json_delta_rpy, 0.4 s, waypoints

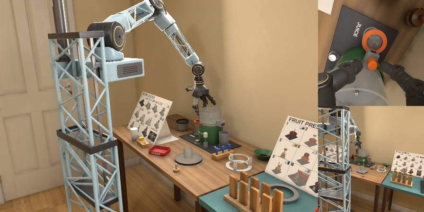R 738 19 183, 9 1 -100, 99 14 9, 31, tips 0 -28 175, 30 123 158, 0 27 178, -30 125 156. Camera -668 -1169 707, 64 73 -25, 74 -67 -5

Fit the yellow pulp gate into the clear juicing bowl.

{"arm": {"position": {"x": 0.2, "y": 0.5, "z": 31.4}, "thumb": {"thumb_x": 0.0, "thumb_y": -0.8, "thumb_z": -0.1}, "index": {"index_x": 0.0, "index_y": 2.0, "index_z": -1.9}, "middle": {"middle_x": 0.0, "middle_y": -0.1, "middle_z": 0.1}, "ring": {"ring_x": 0.0, "ring_y": -0.6, "ring_z": 0.6}}}
